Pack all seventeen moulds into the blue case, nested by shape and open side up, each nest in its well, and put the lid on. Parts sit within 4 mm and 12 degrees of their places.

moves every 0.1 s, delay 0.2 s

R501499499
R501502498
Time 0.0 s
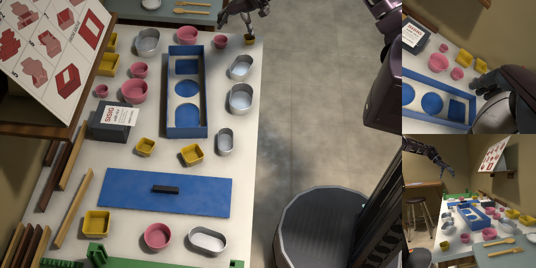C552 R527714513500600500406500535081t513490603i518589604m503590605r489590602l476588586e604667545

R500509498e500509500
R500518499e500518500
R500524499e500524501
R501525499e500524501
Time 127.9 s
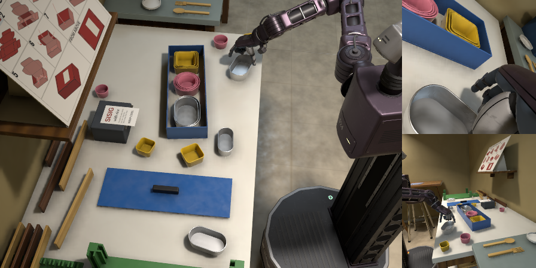C552 R539782555499600500411499545059t513491603i513588604m505537562r492534555l482533550e624721561

hold
R500504499500501499500
R500509499
R500512499
R500512499
R500510499
R500506499
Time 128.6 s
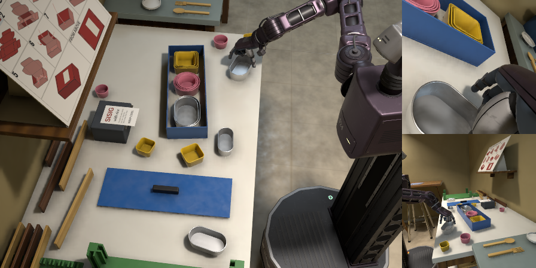C552 R539786555500600500411500546059t513491603i513588604m505537562r492534555l482533550e622722562

hold
hold
R500500499
hold
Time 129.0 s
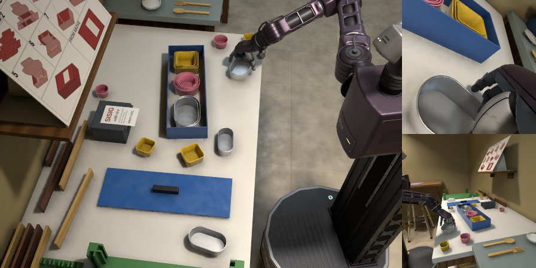C552 R540789555500600500411500546059t513491603i513588604m505537562r492534555l482533550e622722562

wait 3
Rt500516501i500483502
R499500499
Rt500513500i500486500
Rt500503501i500496501
R500500499t500511501i500488501m500500498r500500499l500500499
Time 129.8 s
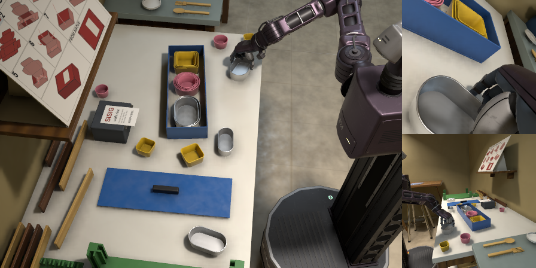C552 R539789555500600500411500546045t513500604i513578605m505537562r492534555l482533550e622722562

R500499498t500519501i501480501m500500497r500500497l501500498
R499495497t500522500i501479500
R497490495500499500500t501522500i501479499m500500497l501500498
R491482489500497500500r500500498l500500498
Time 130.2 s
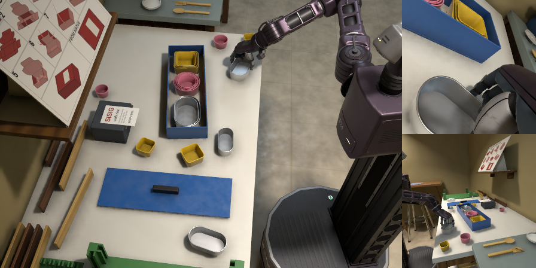C552 R539788555500600500411500546044t512500605i513577606m505537559r492534553l482533548e622722562

R485476481500495500500m500500497r500500498
R477473472500493500500r500500498l500500498
R472473466500492500500
R468477463500491500500m500500498r499500498l500501498
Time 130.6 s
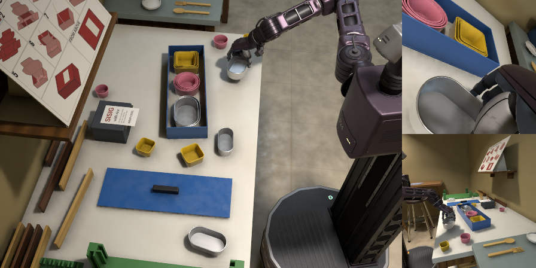C552 R533779548500600500408500540044t512500605i512577605m505537556r492534551l482533546e617722562

R466481460500491500500
R466486459500491500500
R466490459500490500500m500501498r500501498l500501499
R465494458500490501500
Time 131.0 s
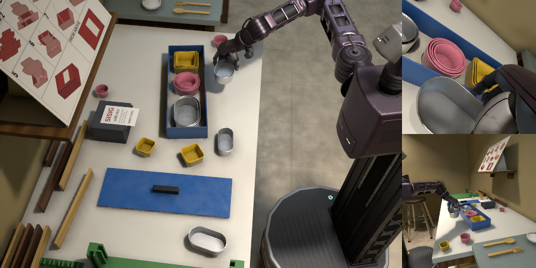C552 R519771532501600500404501528044t512500605i512577605m505537554r491534549l482534544e599723562

R465498458500490501500
R465499458500490500500e454502483
R467500459500490500500e456499480
R469500462500491501500
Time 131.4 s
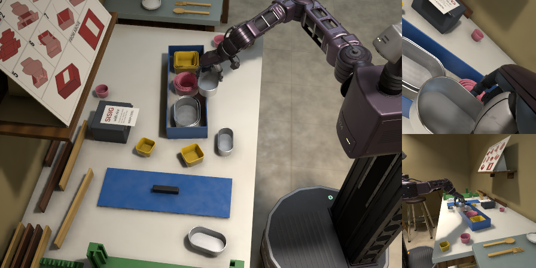C552 R504770514501600500401501513045t512500605i512577605m505538553r492535547l482535543e579725556

R473502467500492501500
R479503473500494501500
R484505479500495501500
R490504486500496500500
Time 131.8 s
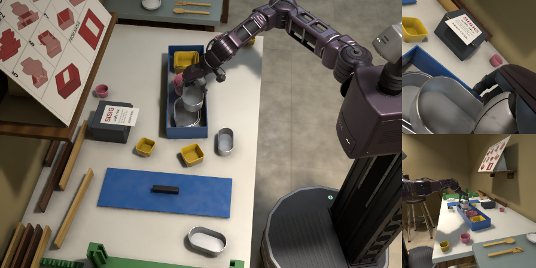C552 R492771500500600500400500501045t512500605i512577605m505538553r492535547l482535543e565726547

R494503492500498500500
R498500496
R500499498
hold
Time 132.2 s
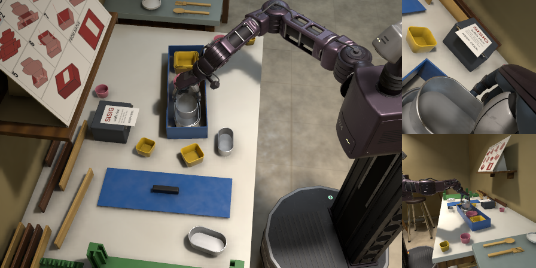C552 R489772496500600500400500498045t512500605i512577605m505538553r492535547l482535543e561726544

hold
hold
hold
R502499499
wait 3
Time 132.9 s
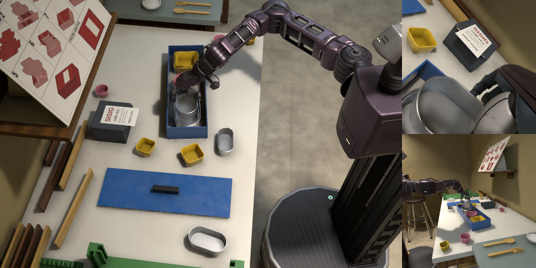C552 R489772496500600500400500498045t512500605i512577605m505538553r492535547l482535543e561726544

R501505500
R501511500
R501516500
R501519499
R502518500
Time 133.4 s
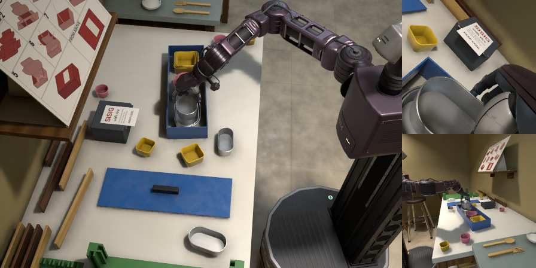C552 R489775496500600500400500498045t512500605i512577605m505538553r492535547l482535543e561728544

R502514501
R502509502
R501505501
hold
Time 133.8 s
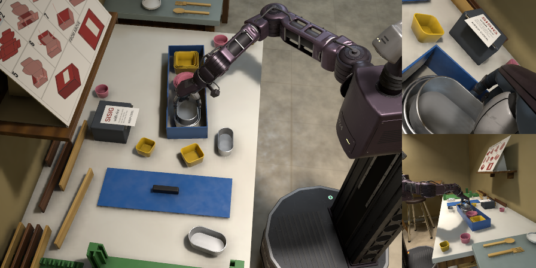C552 R490782497500600500400500498045t512500605i512577605m505538553r492535547l482535543e562730544

hold
R500499498
R500499496
hold
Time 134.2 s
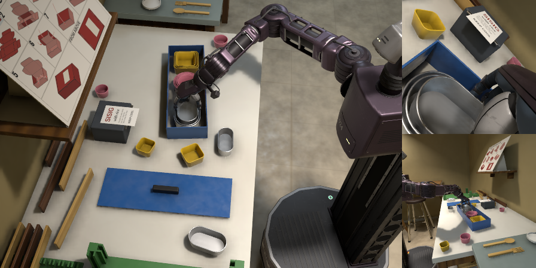C552 R490783497500600500400500498045t512500605i512577605m505538553r492535547l482535543e562731544

hold
hold
Rt500516500i501485500r500501500
Rt500505501i500495501
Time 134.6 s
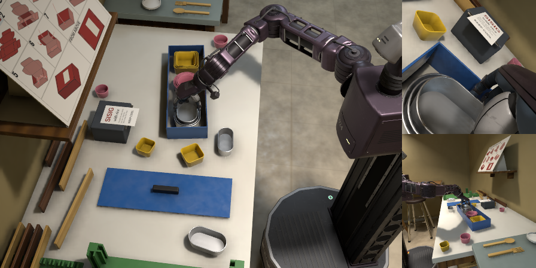C552 R489783496500600500400500498045t512500605i512577605m505538553r492535547l482535543e561731544

R501498499t500499500i500501500r500499500
R501497499t500497500i500503500r500499500
Rt500495500i500504500
Rt500491498i500511498m500499504r500499503l500500501
Ri501509498m500498506l500498505
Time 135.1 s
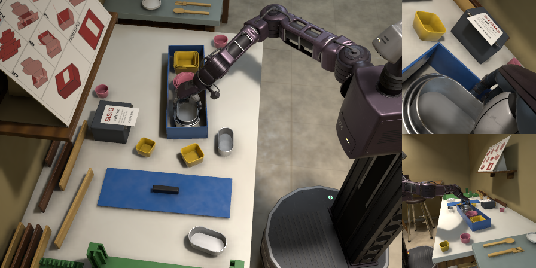C552 R489783496500600500400500498050t512497605i512580605m505538553r492535548l482535543e561731544

Rt501496499i501505499m500499506r500500506
Rm500500505r500500504l500500502
Rm500500504r500500503l501500501
R500499499t500506501i500496501m500500503r500500502l501500502
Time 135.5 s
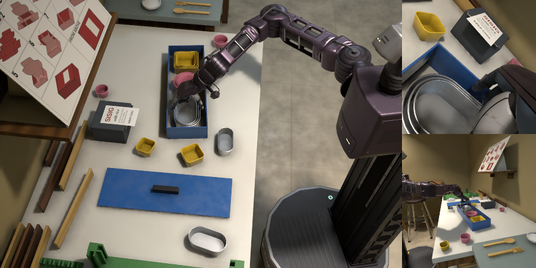C552 R489783496500600500400500498061t513489603i513589604m505536559r492534552l482533548e561731544

R500494499t500505501i500495501r500500502
R501489498t500505501i500495501
R502485492500498500500l500500501
R504485483500495500500
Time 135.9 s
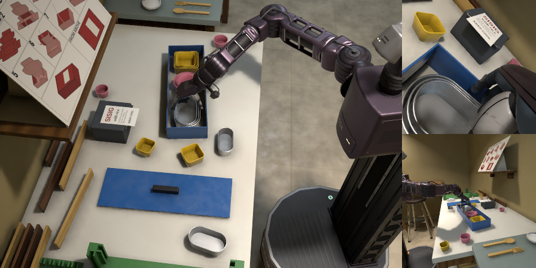C552 R489781496500600500400500498054t513494604i513585605m505536562r492534555l482533549e561730544

R505489470500491500500
R506494458500488500500e485498486
R508499449500485500500e481499481
R509501445500484500500e480499479
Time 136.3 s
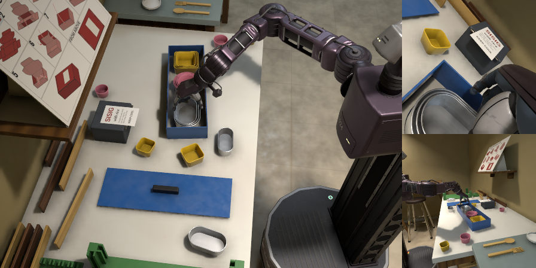C552 R491776487500600500401500488052t513495605i513583605m505536562r492534556l482533550e557729540

R509502443500483500500
R509502443500483500500
R509504444500483500500
R509504444500483500500
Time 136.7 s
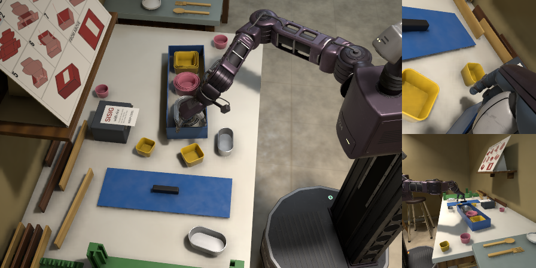C552 R494777464500600500406500465052t513495605i513583605m505536562r492534556l482533550e548729530

R509503444499483501500
R509503444499484501500e483500464
R509504444500484500500e484500460
R509503444500483500500e486502458
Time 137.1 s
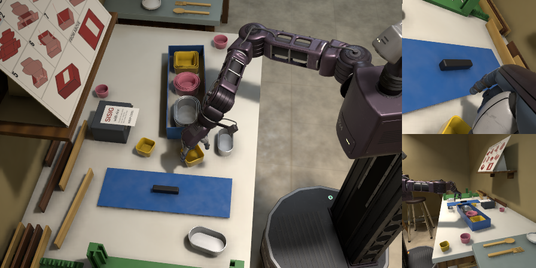C552 R497779440500600500418500443052t513495605i513583605m505536562r492534556l482533550e540731515

R509503444499483500500e489504458
R509503445499484500500
R509503445500484501500
R509503445500483501500
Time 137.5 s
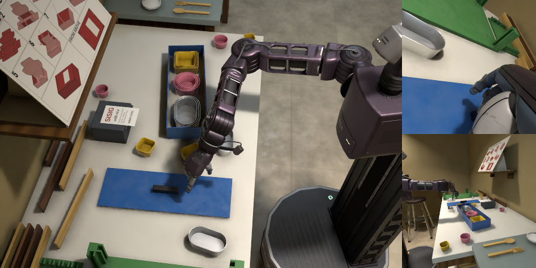C552 R501780417500600500434500425052t513495605i513583605m505536562r492534556l482533550e535732496

R509504447499484500500
R508504453499486500500
R507503461500489501500
R506502469500491501500
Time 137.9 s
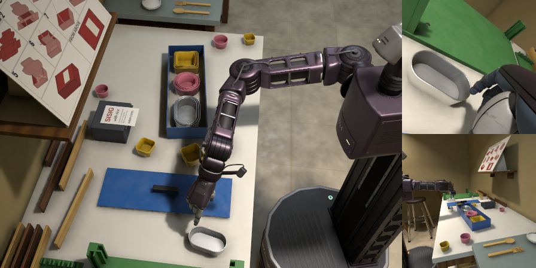C552 R504782394501600500454500411052t513495605i513583605m505536562r492534556l482533550e535735476

R504502479500494500500
R503502487499496500500
R502500494e501498495
R501499498
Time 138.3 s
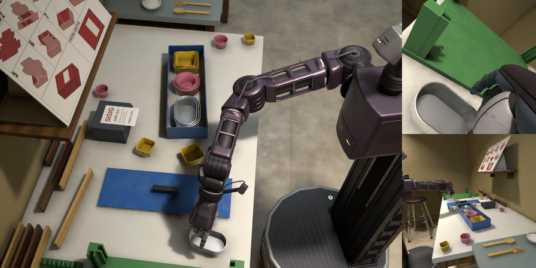C552 R506783382500600500465500406052t513495605i513583605m505536562r492534556l482533550e537736466

hold
hold
hold
hold
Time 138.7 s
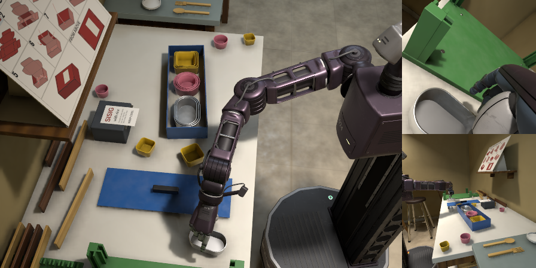C552 R506783381500600499466499406052t513495605i513583605m505536562r492534556l482533550e537735466

hold
R501500501
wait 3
R501504499501500500500
R501508499
R501510499
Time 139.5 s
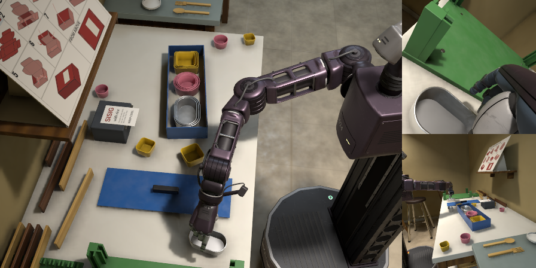C552 R506784381500600500465500406052t513495605i513583605m505536562r492534556l482533550e537736465

R502511499
R501509499
R501505500
R501502500
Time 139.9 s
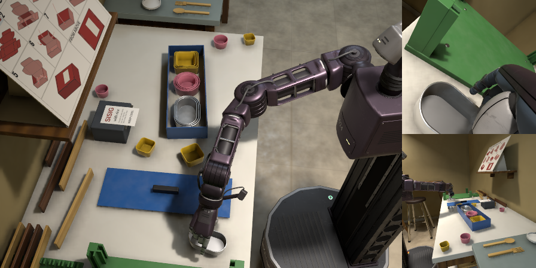C552 R506789381500600500465500406052t513495605i513583605m505536562r492534556l482533550e538738465

hold
hold
hold
Rt499512500i499487500
R501500500
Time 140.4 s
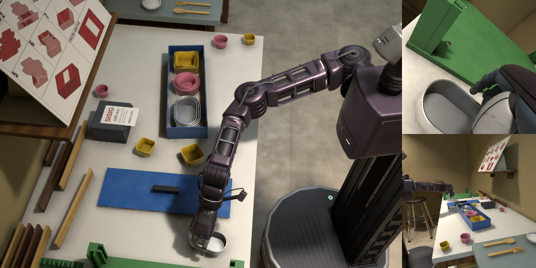C552 R506789381500600500465500406052t513495605i513583605m505536562r492534556l482533550e538739465

Rt500510500i500489500
Rt500499500i500499500
Rt501506500i501492500m500500499r500500499l500500499
R501499500t501515500i502485500m500500497r500500497l500500498
R501495502500501501500t501521499i502481499l501500498
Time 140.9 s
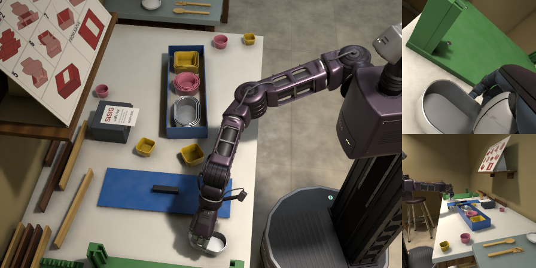C552 R506790381500600500466500406039t513503605i512573605m505536562r492534555l482533550e538739465

R500489505500502501500m500500497l501500498
R499481514500505500500t501521498i501480497m500500497r500500498l501500498
R497475525500508500500r500500498l500500498
R496473536500510500500m500500497r500500498l500500498
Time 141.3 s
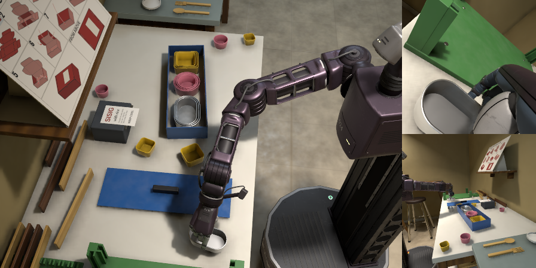C552 R505785384499600500462500407037t513505605i513572606m505536558r492534552l483533547e536736469

R494476544500512500500r500500498l500500498e494482544
R493483549501515499500e497485545
R493490552501516499500m500500498r500500498l500501498e501490548
R494494554500516500500e504495548
